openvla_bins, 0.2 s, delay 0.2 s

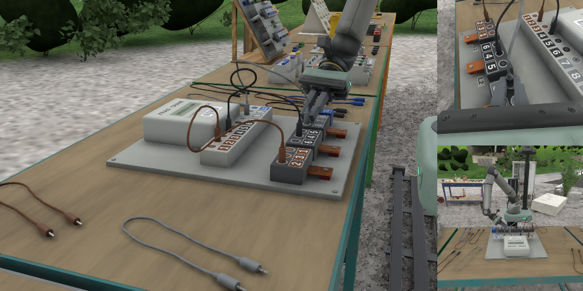R 206 -72 1046, -48 77 -42, -81 -21 55, 12. Base. Camera 1170, -1 -94 -35

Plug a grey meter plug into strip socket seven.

128 127 128 128 128 128 50 128 128 128
